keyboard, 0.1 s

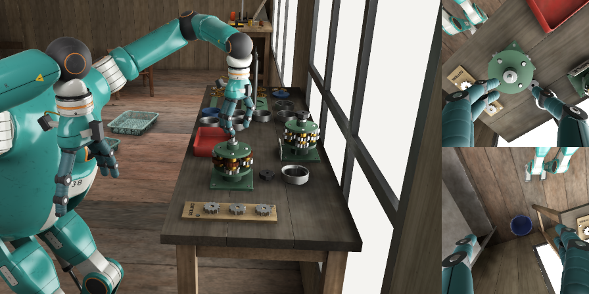R -242 386 684, 1 100 0, 33 -1 94, 126, tips 0 -75 146, 12 74 147, -12 74 147. L 53 453 1173, 1 100 0, 70 -1 71, 54, tips 0 36 145, 12 -35 147, -12 -34 147. Base. Camera 633, 0 41 91, 100 -1 0

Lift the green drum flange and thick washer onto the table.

L> a3 f7 e1
